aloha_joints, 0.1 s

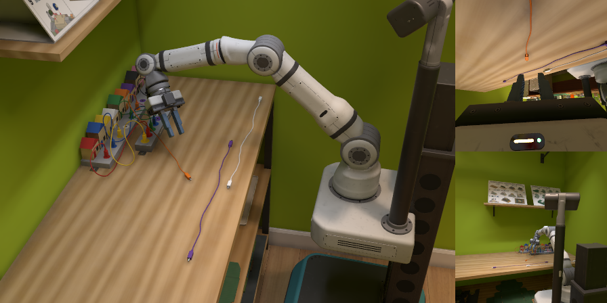R joints -1 43 64 30 105 37, 611 121 110, -51 48 -72, -62 -78 -8, 25. Torso joints 356. Base. Camera 44 1519 1080, 23 -79 -57, -96 -27 -1
[-0.022, 0.748, 1.122, 0.532, 1.839, 0.651, 0.23, 0.356, 0.000, 0.000, 0.000]

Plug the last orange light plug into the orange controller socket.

[-0.043, 0.806, 1.203, 0.644, 1.830, 0.720, 0.23, 0.356, 0.000, 0.000, 0.000]
